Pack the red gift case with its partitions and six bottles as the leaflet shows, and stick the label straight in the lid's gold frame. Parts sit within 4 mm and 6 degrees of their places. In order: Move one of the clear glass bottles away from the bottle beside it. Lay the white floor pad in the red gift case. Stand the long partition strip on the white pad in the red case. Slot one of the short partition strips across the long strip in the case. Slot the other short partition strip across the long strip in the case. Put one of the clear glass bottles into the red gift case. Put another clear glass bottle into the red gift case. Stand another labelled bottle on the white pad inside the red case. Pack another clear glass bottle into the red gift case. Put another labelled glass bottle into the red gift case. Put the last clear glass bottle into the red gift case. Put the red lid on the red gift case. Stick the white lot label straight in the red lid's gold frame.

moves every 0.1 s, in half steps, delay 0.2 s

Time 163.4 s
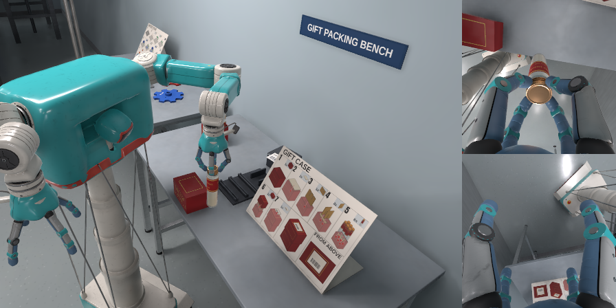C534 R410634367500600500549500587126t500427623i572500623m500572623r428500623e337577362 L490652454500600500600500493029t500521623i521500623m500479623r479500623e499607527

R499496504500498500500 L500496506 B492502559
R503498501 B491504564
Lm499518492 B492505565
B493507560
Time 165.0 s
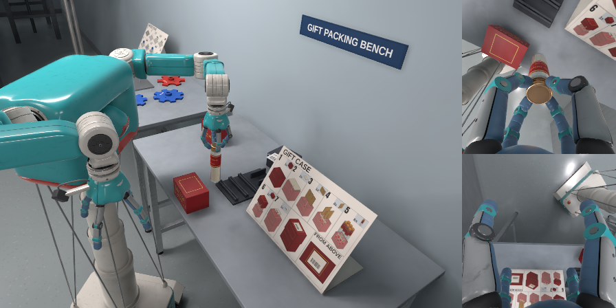C534 R439634379500600500522500598126t500427623i572500623m500572623r428500623e371577353 L491652486500600500598500522029t500521623i521500623m500479623r479500623e479607558

L497496509500498500500m499518492 B500500500
L495494529500494500500m499518492
L491492556500488500500m499518492
L484492581500484500500m499518492
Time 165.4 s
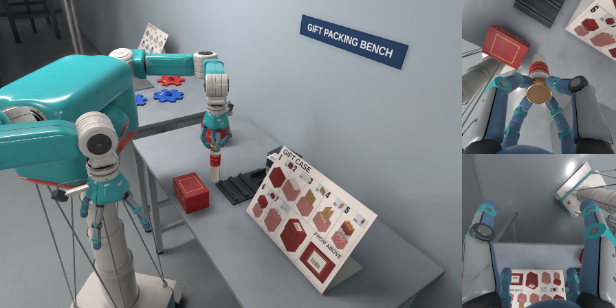C534 R439634379500600500522500598126t500427623i572500623m500572623r428500623e371577353 L491652489500600500597500524029t500521623i521500623m500479623r479500623e479607560

L480492599500480500500m499518492
L481490609500476500500m498518492
L481490616500474500500m498518492r518501492
L480488618501476502500m498518492r518501492
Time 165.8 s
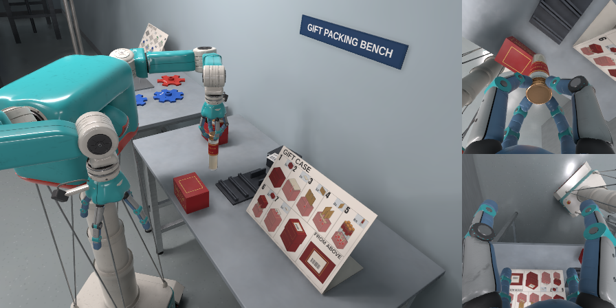C534 R439633379500600500522500598126t500427623i572500623m500572623r428500623e371577353 L488651509500600500592500538029t500521623i521500623m500479623r479500623e477607581

L480488618503476501500m498518492r518501492
L479490616502476499500m498518492r518501492
L480490614500476500500t500488494m498518492r518501492
L480490614500476500500m498518492r518501492
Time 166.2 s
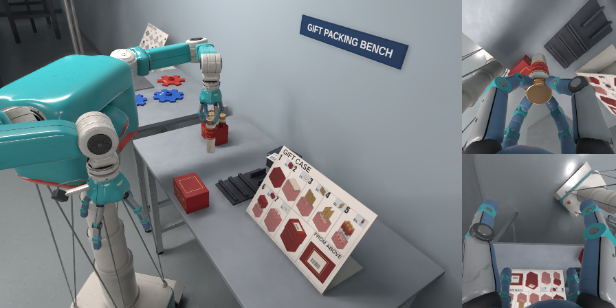C534 R439633379500600500522500598126t500427623i572500623m500572623r428500623e371577353 L484650535500600500584500555029t500521623i521500623m500479623r479500623e465604605

L480490614500476500500m498518492r518501492
L481490616501474502500m498518492r518501492
L481488616501474502500m498518492r518501492
L480488614502476499500t500488495m498518492r518501492
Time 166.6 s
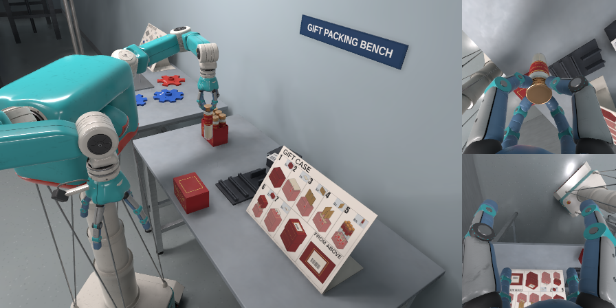C534 R439633379500600500522500598126t500427623i572500623m500572623r428500623e371577353 L481648560500600499572501570029t500521623i521500623m500479623r479500623e445598624

L480490614502476499500m498518492r518501492
L481488616500476500500m498518492r518501492
L483488615500476500500m498518492r518501492
L481490616502476499500m498518492r518501492
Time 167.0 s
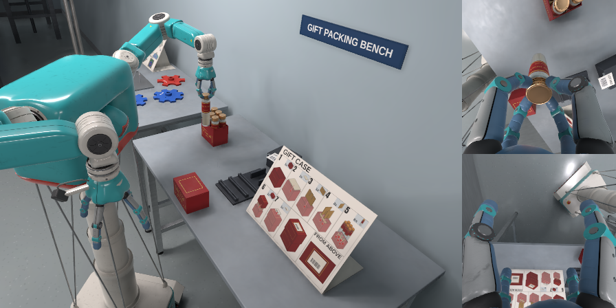C534 R439633379500600500522500598126t500427623i572500623m500572623r428500623e371577353 L477647586500600499557501582029t500521623i521500623m500479623r479500623e421587632

L481490616502476499500m498518492r518501492
L483488615500476500500m498518492r518501492e441472494
L484488611500476500500m498518492r518501492e456482493
L483490609500476500500m498518492r518501492e466484492
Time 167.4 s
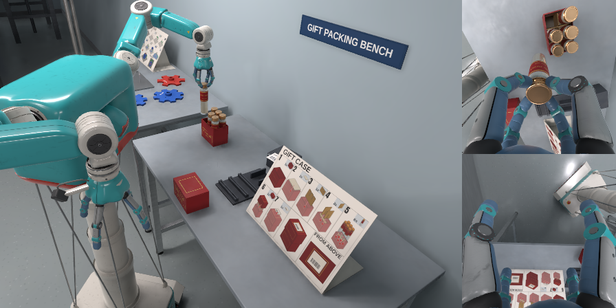C534 R439633379500600500522500598126t500427623i572500623m500572623r428500623e371577353 L474645611500600499541501591029t500521623i521500623m500479623r479500623e405578632

L484496592500480500500m498518492r518501492e479490494
L491506562502486499500m498518492r518501492e491498499
L496526533502492499500m498518492r518501492
L502548512500496500500m498518492r518501492
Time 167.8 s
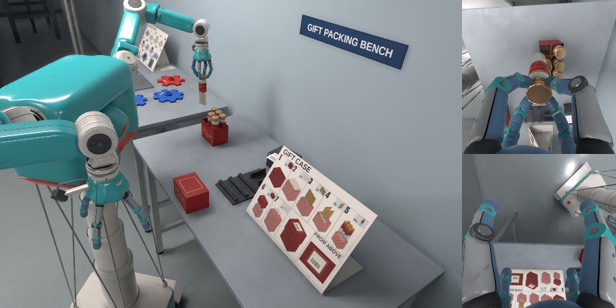C534 R439633379500600500522500598126t500427623i572500623m500572623r428500623e371577353 L472645630500600499527501596029t500521623i521500623m500479623r479500623e400576631

L505560503i483501492m498518492r518501492
L508564498500498500500i483501492m498518492r518501492
L510558497i483501492m498518492r518501492
L510548497i483501492m498518492r518501492
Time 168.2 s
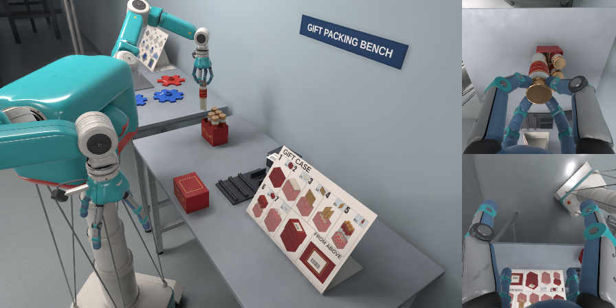C534 R439633379500600500522500598126t500427623i572500623m500572623r428500623e371577353 L473658632500600499525501597029t500521623i521500623m500479623r479500623e404578632

L506530498m498518492r518501492
L502512499502500499500i483501492m498518492r518501492
Li483501492m498518492r518501492
Li483501492m498518492r518501492
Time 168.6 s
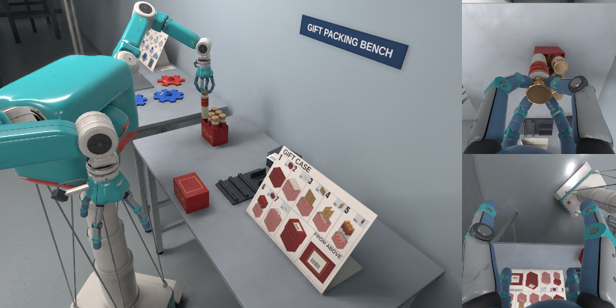C534 R439633379500600500522500598126t500427623i572500623m500572623r428500623e371577353 L474666632500600499525501597029t500521623i521500623m500479623r479500623e408581633

Lm497518492r518501492
Lm497518492r518501492
Lm497518492r518501492
L498494501m497518492r518501492
Lm497518492r518501492
Li484501492m497518492r518501492
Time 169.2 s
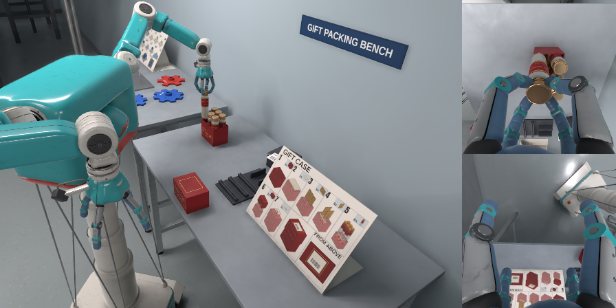C534 R439633379500600500522500598126t500427623i572500623m500572623r428500623e371577353 L474666631500600500525500597029t500521623i521500623m500479623r479500623e408581633

Li484501492m497518492r518501492
Li484501492m497518492r518501492
Li484501492m497518492r518501492
L504500499i484501492m497518492r518501492
L510504497498500501500i484501492m497518492r518501492
L513506496m497518492r518501492
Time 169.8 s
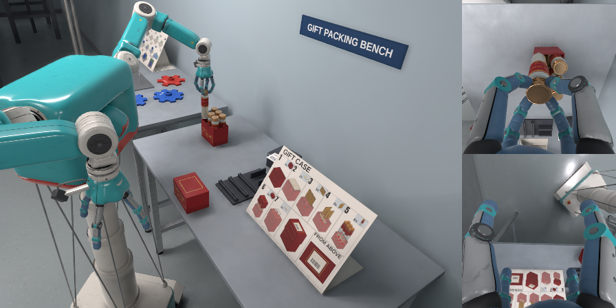C534 R439633379500600500522500598126t500427623i572500623m500572623r428500623e371577353 L474666632500600500525500597029t500521623i521500623m500479623r479500623e408581633

L511506496m497518492
L506508498m497518492
L500508500499502498500m497518492
L496506501m497518492
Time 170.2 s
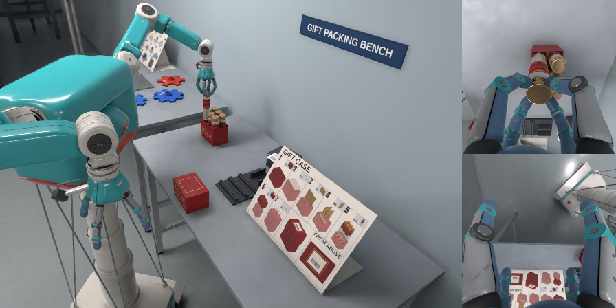C534 R439633379500600500522500598126t500427623i572500623m500572623r428500623e371577353 L477668631500600499525501597029t500521623i521500623m500479623r479500623e411583633

L494502502500500500500m497518492
L496502501m497518492
L498504501m497518492
L500508500m497518492
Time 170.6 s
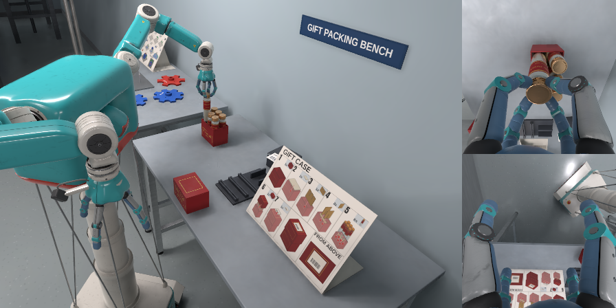C534 R439633379500600500522500598126t500427623i572500623m500572623r428500623e371577353 L476670631500600499526501597029t500521623i521500623m500479623r479500623e411583633

L500508500m497518492
L500504500m497518492
Lm497518492
Lm497518492
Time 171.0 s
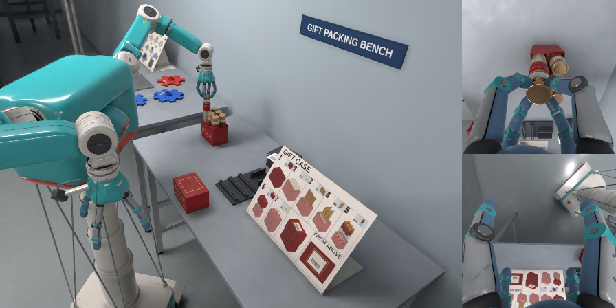C534 R439633379500600500522500598126t500427623i572500623m500572623r428500623e371577353 L477672631500600499526501597029t500521623i521500623m500479623r479500623e412584633

Lm497518492
Lm497518492
Lm497518492
Li484501493m497518492
L499510498m497518492r519501491
L499530498m497518492
L500550500m497518492
L501562502m497518492
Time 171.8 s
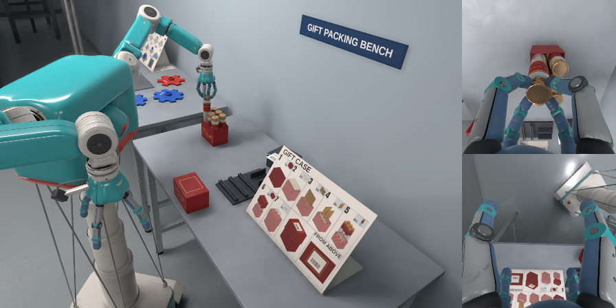C534 R439633379500600500522500598126t500427623i572500623m500572623r428500623e371577353 L477673631500600499526501597029t500521623i521500623m500479623r479500623e412584633

L500558500m497518492
L497544499501498497500i484501493m497518492
L497530499m497518492
L497522499500500500500i484501493m497518492
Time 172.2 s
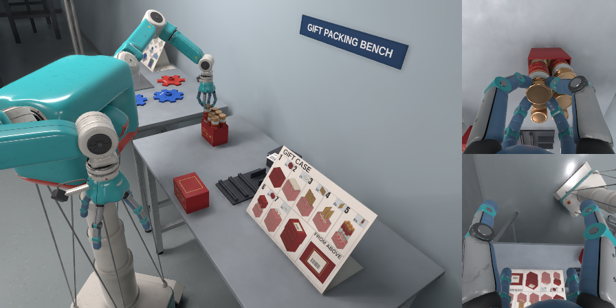C534 R439633379500600500522500598126t500427623i572500623m500572623r428500623e371577353 L477687631500600499526501597029t500521623i521500623m500479623r479500623e418591634

L500512500m497518492
Lm497518492
Lm497517492
L498496501m497517492
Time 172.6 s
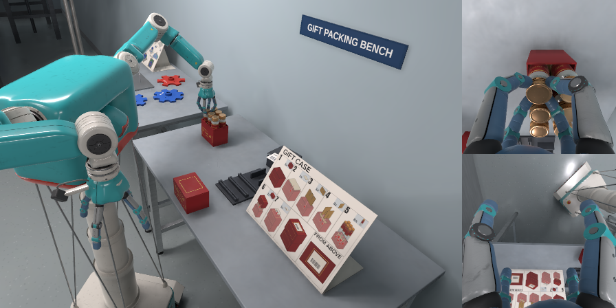C534 R439633379500600500522500598126t500427623i572500623m500572623r428500623e371577353 L477692630500600499525501597029t500521623i521500623m500479623r479500623e419593634

Li485501493m497517493r518501492
L498498501t500494498i493500497m498508497r509500497
Lt500501500i500500501m500500501r499500500
Lt500502500i502500500m500498500r498500500
Lt500503500i503500500m500497500r497500500
Lt500503499i504500499m500496499r497500499
Lt500505500i505500500m500494500r495500500
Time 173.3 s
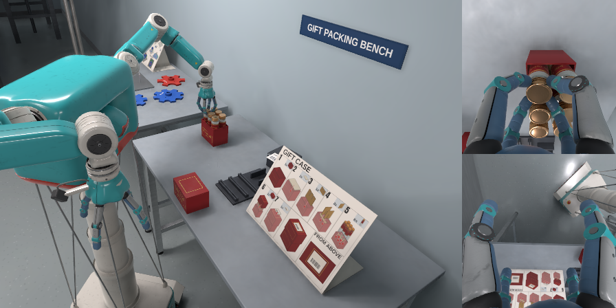C534 R439633379500600500522500598126t500427623i572500623m500572623r428500623e371577353 L477692631500600499525501597034t500524623i523500623m500477624r476500624e419593635

Lm500495500r496500500
Lm500497500r497500500
hold
L500498500i501500500
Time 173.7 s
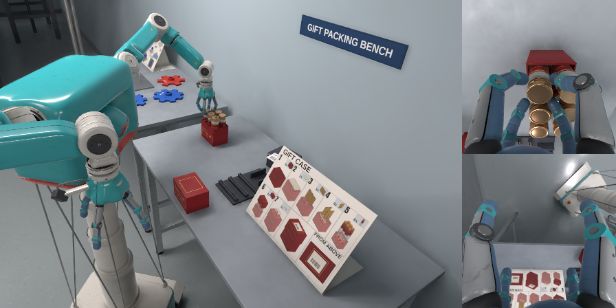C534 R439633379500600500522500598126t500427623i572500623m500572623r428500623e371577353 L477692631500600499525501597043t500528623i528500623m500471624r472500624e419593635

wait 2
L500484500
L498470501
L498460501
L499458498
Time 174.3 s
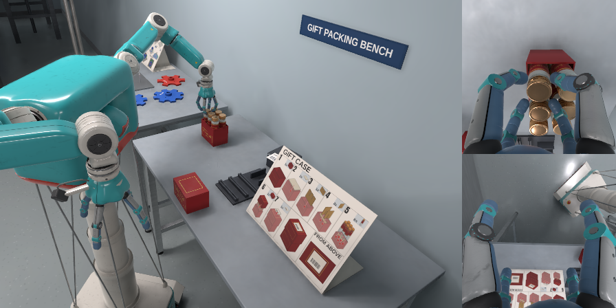C534 R439633379500600500522500598126t500427623i572500623m500572623r428500623e371577353 L477690631500600499525501597044t500529623i529500623m500471624r471500623e419592634

L500462500
L498472501
L498482501
hold
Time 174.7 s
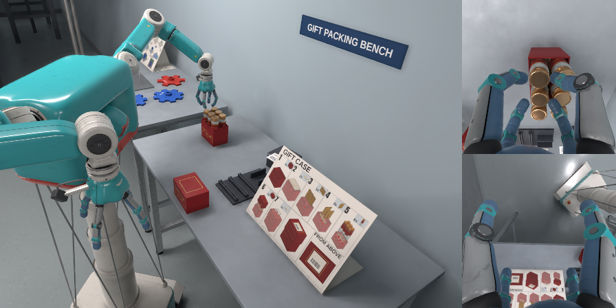C534 R439633379500600500522500598126t500427623i572500623m500572623r428500623e371577353 L477682631501600499525501597044t500529623i529500623m500471624r471500623e415588634

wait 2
Lt500504501i504500501m500496501r496500501
Lt500525503i524500503m500476503r476500503
Lt500553495i553500495m500447495r447500495
Lt500563481i566500479m500434479r434500479
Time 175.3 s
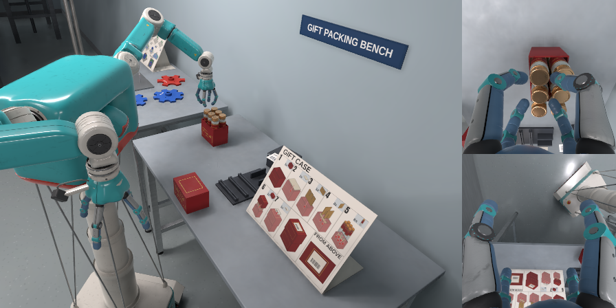C534 R439633379500600500522500598126t500427623i572500623m500572623r428500623e371577353 L477681631500600499525501597049t500531624i531500624m500469624r469500624e415587634

Lt500549473i553500473m500447471r447500471
Lt500526478i529500477
Lt500510489r488500488
hold
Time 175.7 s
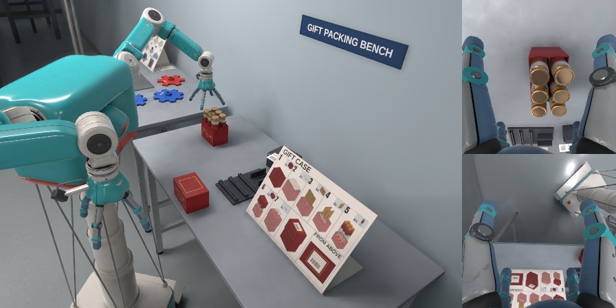C534 R439633379500600500522500598126t500427623i572500623m500572623r428500623e371577353 L477681631500600499525501597126t500599606i598500607m500402607r401500606e415587634

Lm500498497
L499500490500504500500t500496504i495500505m500508508r508500508
L499502471500510500500t500490508i491500507m500512510r512500510
L497506446500520500500m500508507r510500508
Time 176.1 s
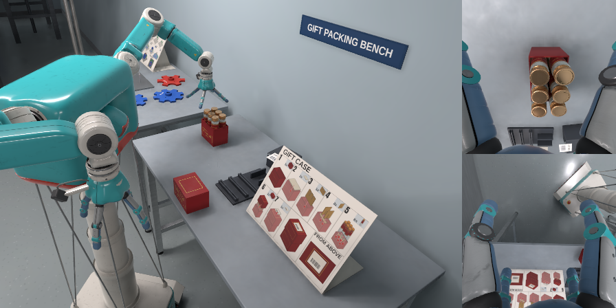C534 R439633379500600500522500598126t500427623i572500623m500572623r428500623e371577353 L477681630500600499525501597126t500604601i602500603m500397601r396500601e415587634

L494510424500528500500i493500504m500507504r508500504
L492514406500534500500m500502501r503500501
L493516395500538500500t500502496i497500501m500503501r502500501
L494516391500540500500t500505495i498500501m500501500r502500501
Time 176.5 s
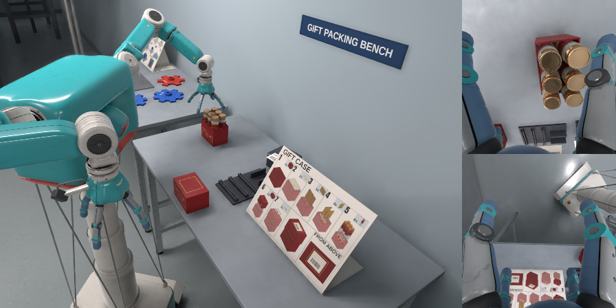C534 R439633379500600500522500598126t500427623i572500623m500572623r428500623e371577353 L476683617500600499542501591126t500591613i591500611m500409611r410500612e418589634

L492516391500540500500t500502498i492500505m500507504r507500505
L494516391499540498500t500496503i498500502m500503502r502500502e554538491
L493516389500542500500t500491506i493500504m500508504r507500504e565544485
L493514389500542500500t500488507i488500506m500512506r512500506
